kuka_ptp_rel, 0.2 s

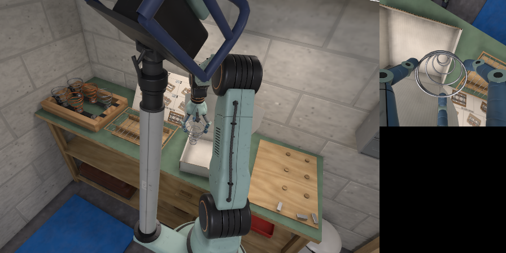R joints -34 18 103 -6 53 -48, 386 254 1013, 0 -2 -100, 8 100 -2, 87, tips 0 -56 147, 43 24 146, -43 24 146. Torso joints 277. Base. Camera -353 4 1715, 69 26 -67, 41 -91 7

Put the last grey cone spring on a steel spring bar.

PTP_REL {A1 -4.27, A2 4.39, A3 -4.78, A4 -0.54, A5 0.45, A6 2.97}
GRIP(72.2)
